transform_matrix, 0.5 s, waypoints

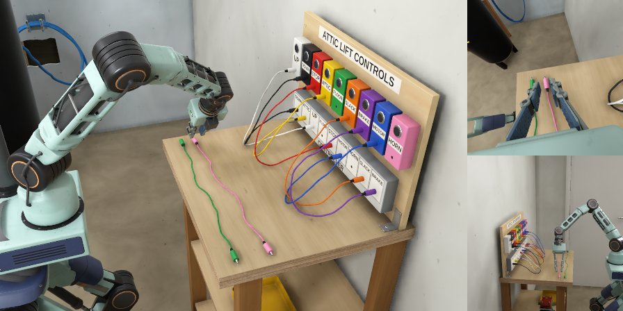R 464 227 57, -6 62 -79, 99 10 0, 25. Base. Camera 159 -1032 823, 27 79 -55, 95 -32 0
matrix: -0.081 0.995 -0.065 0.464 0.782 0.104 0.615 0.227 0.619 -0.001 -0.786 0.057; gripper: 0.025
base: 0.000 0.000 0.000

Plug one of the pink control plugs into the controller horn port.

matrix: -0.074 0.995 -0.059 0.463 0.782 0.095 0.616 0.236 0.619 -0.001 -0.786 0.022; gripper: 0.024
